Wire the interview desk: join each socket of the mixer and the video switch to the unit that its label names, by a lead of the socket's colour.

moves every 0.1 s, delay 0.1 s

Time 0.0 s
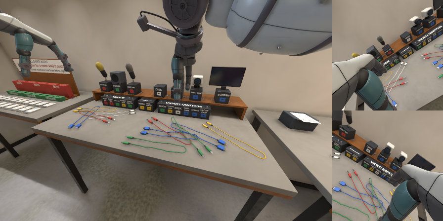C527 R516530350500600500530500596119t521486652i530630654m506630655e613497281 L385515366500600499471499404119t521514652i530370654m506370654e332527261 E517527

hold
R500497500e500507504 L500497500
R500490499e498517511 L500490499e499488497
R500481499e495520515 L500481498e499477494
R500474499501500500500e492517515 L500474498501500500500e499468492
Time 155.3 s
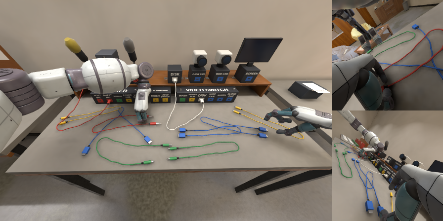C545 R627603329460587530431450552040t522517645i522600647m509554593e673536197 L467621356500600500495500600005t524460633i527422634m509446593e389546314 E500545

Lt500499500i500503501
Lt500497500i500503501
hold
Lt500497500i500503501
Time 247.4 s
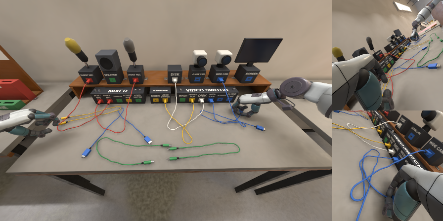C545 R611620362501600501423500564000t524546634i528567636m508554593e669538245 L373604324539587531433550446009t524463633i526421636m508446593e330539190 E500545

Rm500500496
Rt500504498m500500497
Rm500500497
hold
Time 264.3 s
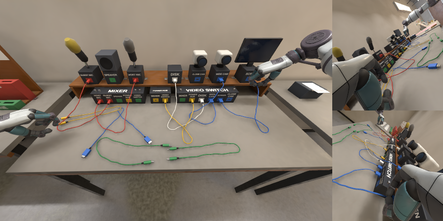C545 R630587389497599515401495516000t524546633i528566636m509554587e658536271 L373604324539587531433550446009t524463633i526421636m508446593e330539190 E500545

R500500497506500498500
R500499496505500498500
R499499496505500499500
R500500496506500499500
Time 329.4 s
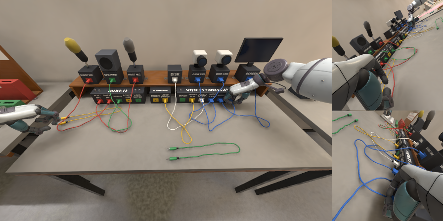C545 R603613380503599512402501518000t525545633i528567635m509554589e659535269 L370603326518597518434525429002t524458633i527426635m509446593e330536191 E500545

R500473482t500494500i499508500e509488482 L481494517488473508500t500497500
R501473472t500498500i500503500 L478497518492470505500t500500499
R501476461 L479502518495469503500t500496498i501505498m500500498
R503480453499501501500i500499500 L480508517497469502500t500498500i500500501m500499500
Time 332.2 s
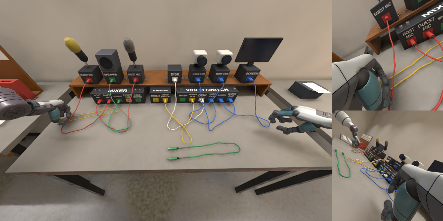C545 R627603329460587530431450552010t524537634i526580635m509554593e673543195 L365617347500600500527500404000t524454633i527429635m509446593e329538217 E500545

hold
hold
hold
R500500499
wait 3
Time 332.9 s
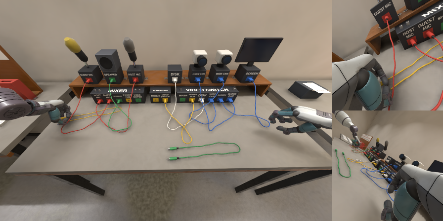C545 R627603329460587530431450552010t524537634i526580635m509554593e673543194 L365617347500600500527500404000t524454633i527429635m509446593e329538217 E500545

Lt499504500i499497500
Lt500507500i499493500
Lt500510500i499490500
hold
hold
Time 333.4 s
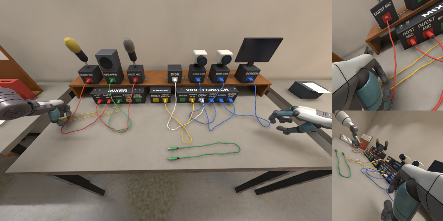C545 R627603329460587530431450552010t524537634i526580635m509554593e673543194 L365617347500600500527500404008t524462633i526421635m509446593e329538217 E500545

hold
L499502500
L498507499
L498509499
L499506500
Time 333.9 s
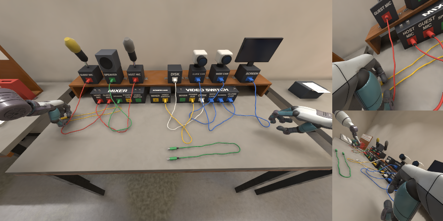C545 R627603329460587530431450552010t524537634i526580635m509554593e673543194 L365618347500600500527500404011t524464633i526419635m509446593e329538217 E500545

hold
hold
hold
hold
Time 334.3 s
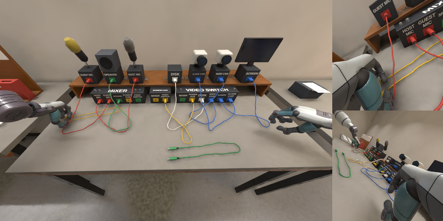C545 R627603329460587530431450552010t524537634i526580635m509554593e673543194 L365620347500600500527500404011t524464633i526419635m509446593e329538217 E500545

Li499500500
hold
hold
L500501499
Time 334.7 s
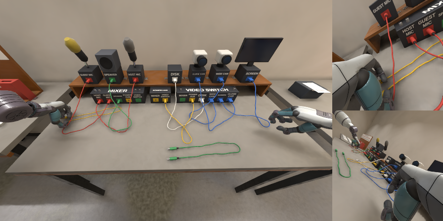C545 R627603329460587530431450552010t524537634i526580635m509554593e673543194 L365619347500600500527500404012t524465633i526419635m509446593e329538217 E500545

L500502498
L500504496
L500505495
L500505495
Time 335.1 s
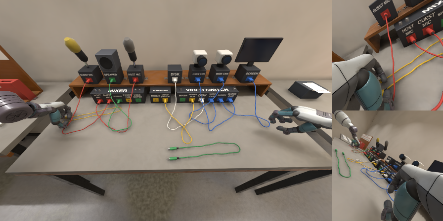C545 R627603329460587530431450552010t524537634i526580635m509554593e673543194 L365620346500600500527500404012t524465633i526419635m509446593e329538217 E500545

hold
hold
hold
Lt500497500i500503500
R500500500 Lt500495500i501504500
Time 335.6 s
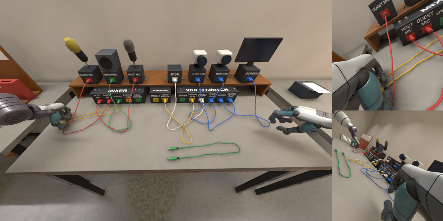C545 R627603329460587530431450552010t524537634i526580635m509554593e673543195 L365621345500600500527500404011t524465633i526419635m509446593e329538216 E500545

Li501504500
L500502499i501504501
Li500504501
Lt500498500i500504500
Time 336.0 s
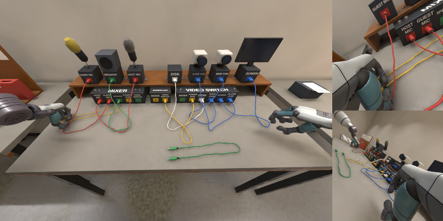C545 R627603329460587530431450552010t524537634i526580635m509554593e673543194 L365621345500600500527500404005t524460633i527423635m509446593e329538216 E500545

Lt500497500i500505500
Lt500497500i501505500
Lt500496500
Lt500496500i501504500
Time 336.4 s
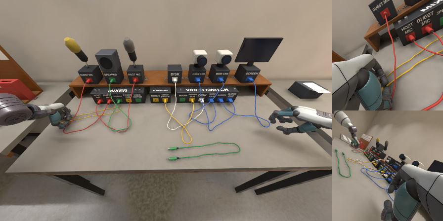C545 R627603329460587530431450552010t524537634i526580635m509554593e673543194 L365621345500600500527500404000t524457633i527429635m509446593e329537216 E500545

Lt500496500i500504500
Lt499500500i500504500
Lt500499499i500501499
Lt501495498i501504498m500500497
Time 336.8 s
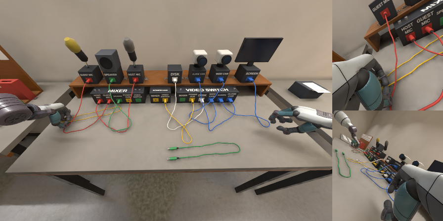C545 R627603329460587530431450552010t524537634i526580635m509554593e673543195 L365621345500600500527500404000t524455634i528432635m509446593e329537216 E500545

Lt501491496i501507496m500501496
Lt501491496
Lm500500496
Lm500500496
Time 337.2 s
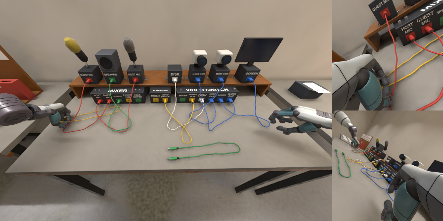C545 R627603329460587530431450552010t524537634i526580635m509554593e673543194 L365621345500600500527500404000t524453633i528433634m509447589e329537216 E500545

Lm500500496
Lm500500496
Lm500500496
L500500500
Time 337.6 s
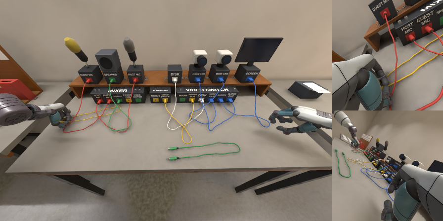C545 R627603329460587530431450552010t524537634i526580635m509554593e673543195 L365621345500600500527500404000t524453633i528433634m509446584e329538216 E500545

L498494498m500499497
L495488493500501500500
L488483482500504500500t501495498i501505498m500499498
L484482471500507500500t501498499i501502499m500499498
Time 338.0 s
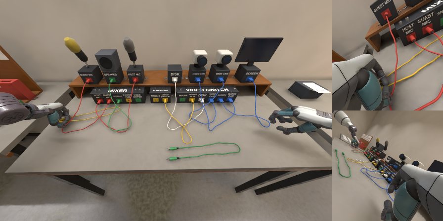C545 R627603329460587530431450552010t524537634i526580635m509554593e673543194 L364619343500600500527500404000t524453633i528433635m509445580e329537214 E500545

L491485461500512501500t501497499i501503499m500499499
L503490455500516501500
L514494454499519500500t501495498i500505498e506482457
L518495456499520500500e507484459
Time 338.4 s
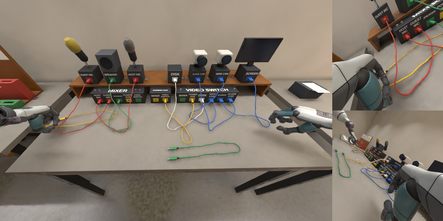C545 R627603329460587530431450552010t524537634i526580635m509554593e673543195 L361613329498600500512501401000t524453633i528433635m509444579e329529198 E500545

L523497462499521500500
L527498468499521500500t501496499i501503499m500500502
L532498478499521499500m500501504
L535497486500521499500t501496498m500501505
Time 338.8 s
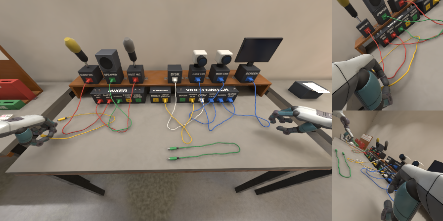C545 R627603329460587530431450552010t524537634i526580635m509554593e673543195 L369611314498600500484500401000t524454633i528433635m509444579e332523185 E500545

L537497492500521499500m500501504
L539497495499521500500i500504498m500500503e496507511
L540498496499521500500e496511517
L541498497499521499500e495512519
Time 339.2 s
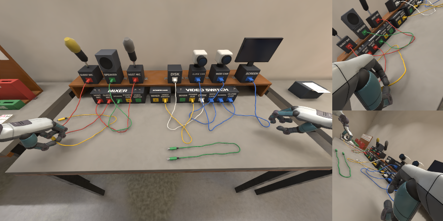C545 R627603329460587530431450552010t524537634i526580635m509554593e673543195 L384610309498600501457500410000t524453633i528433636m509446585e332522185 E500545

L543498497499521499500
L547496500500521500500
L552497503500520500500
L556497506500519500500
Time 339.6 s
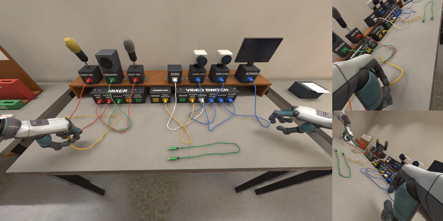C545 R627603329460587530431450552010t524537634i526580635m509554593e673543195 L401609309498600501433500426000t524454633i528433636m509445585e330527194 E500545

L558497508500518499500m500500498
L558497509500518500500m500500497
L558497511500517500500
L557498514500516500500m500500498
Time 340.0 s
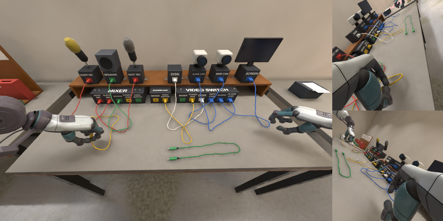C545 R627603329460587530431450552010t524537634i526580635m509554593e673543195 L424608311498600502416500446000t524454633i528433636m509445584e329536214 E500545

L554499521500515499500e513527569
L550500528500513499500
L545501536500511499500
L541503541500509500500
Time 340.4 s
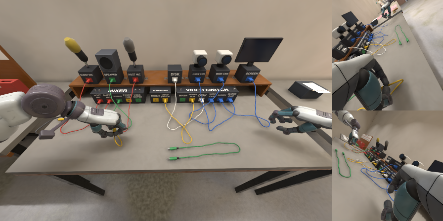C545 R627603329460587530431450552010t524537634i526580635m509554593e673543195 L446607320499600502406500465000t524453633i528433636m509445582e333547241 E500545

L537504544501508500500m500500501
L532504546501507500500e529514555
L520504546501506500500t501495498
L506504546501505500500i501505498
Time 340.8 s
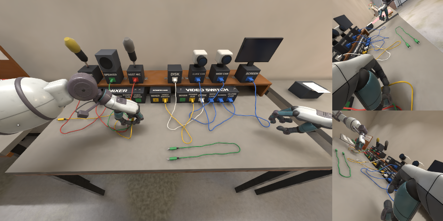C545 R627603329460587530431450552010t524537634i526580635m509554593e673543194 L461609337499600502403500476000t524453633i528433636m509445583e344555266 E500545

L492503541t501494497i501505497
L482503536i501506497
L476503530t501496499i501504498
L475503526501500500500m500500502e500498500
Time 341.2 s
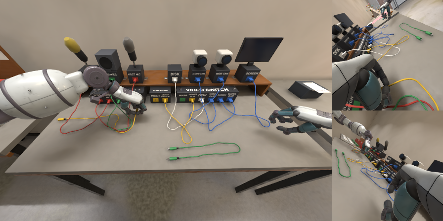C545 R627603329460587530431450552010t524537634i526580635m509554593e673543194 L460610353500600502402500481000t524453633i528433636m509445583e350558276 E500545

L475503522e499497499
L476503519e499498499
L478504515t501496498m500500501e498499498
L478503513501500501500e498500497
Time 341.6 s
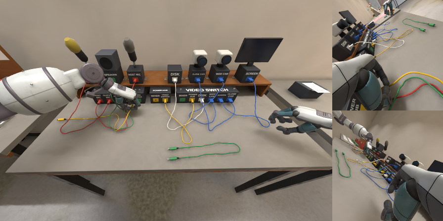C545 R627603329460587530431450552010t524537634i526580635m509554593e673543195 L450612363500600503402500481000t524453633i528433636m509445585e350558276 E500545

L479503512m500500499e499500498
L481503511m500500498
L488502507m500500497
hold
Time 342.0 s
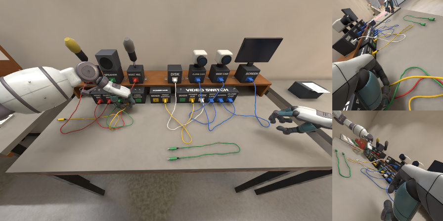C545 R627603329460587530431450552010t524537634i526580635m509554593e673543195 L441613368499600503402500481000t524453633i528433636m509445584e350558275 E500545

hold
hold
hold
hold
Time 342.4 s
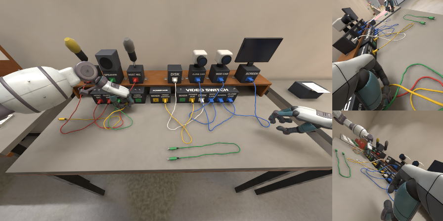C545 R627603329460587530431450552010t524537634i526580635m509554593e673543195 L440613368499600503402500481000t524453633i528433636m509445582e349558275 E500545

L500501500500501500500
hold
L502501503502500500500
L503501506504499500500
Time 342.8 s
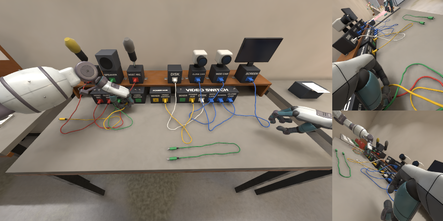C545 R627603329460587530431450552010t524537634i526580635m509554593e673543195 L440613368499600503402500482000t524453633i528433636m509445582e350558275 E500545

L504502507505499501500
L503502507504500501500
L502501507
L500501508501500500500
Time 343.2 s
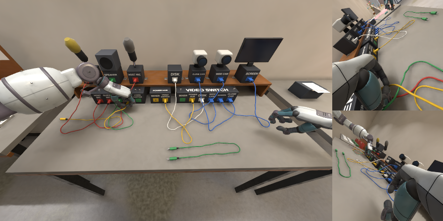C545 R627603329460587530431450552010t524537634i526580635m509554593e673543195 L441614371498600509402500481000t524453633i528433636m509445582e350558275 E500545

L500502508
L500503506
hold
hold
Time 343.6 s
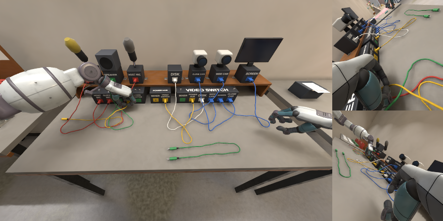C545 R627603329460587530431450552010t524537634i526580635m509554593e673543195 L442615374498600509402500481000t524453633i528433636m509445582e351559277 E500545

L500500502m500500501
hold
Lm500500502
L500500502502500501500m500500503
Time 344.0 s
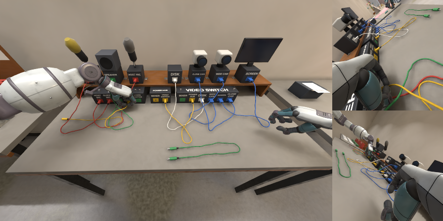C545 R627603329460587530431450552010t524537634i526580635m509554593e673543195 L442615374498600510402500481000t525453633i528433636m509445583e351559277 E500545

L500500503504500501500m500500503
L500500503505500501500m500500503
L499500504505500500500
L499500507m500500502
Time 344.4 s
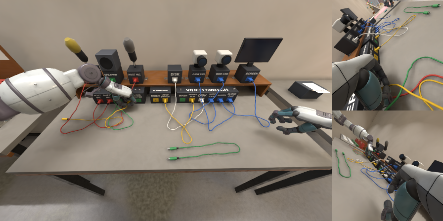C545 R627603329460587530431450552010t524537634i526580635m509554593e673543195 L442615374497599514402500481000t525453633i528433636m509445586e351559276 E500545

L498499512502499500500
L498498513
L498496511
L497497508
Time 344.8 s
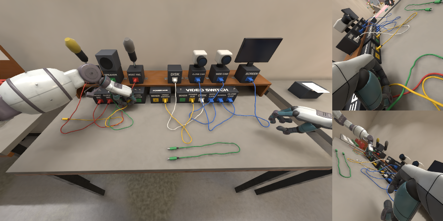C545 R627603329460587530431450552010t524537634i526580635m509554593e673543195 L441615377497599517402500481000t525453633i528433636m509445588e351560277 E500545

L495499509
L495501509e501497503
L497503509
L499502509
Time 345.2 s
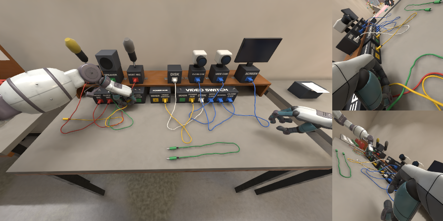C545 R627603329460587530431450552010t524537634i526580635m509554593e673543195 L441615377497599517402500481000t526453633i528433636m509445588e351560277 E500545

L501500509
L500499509
L497499509500500500500
hold
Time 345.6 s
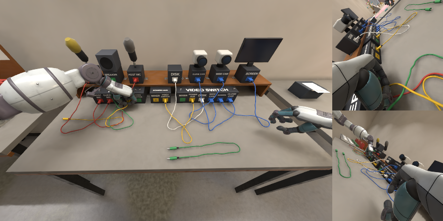C545 R627603329460587530431450552010t524537634i526580635m509554593e673543195 L442615377497599517402500481000t526453633i528433636m509445588e351559278 E500545

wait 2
L497500508
L497501504
L497501499t499496499i500504498
L497502498t499499500i500500499m500500501
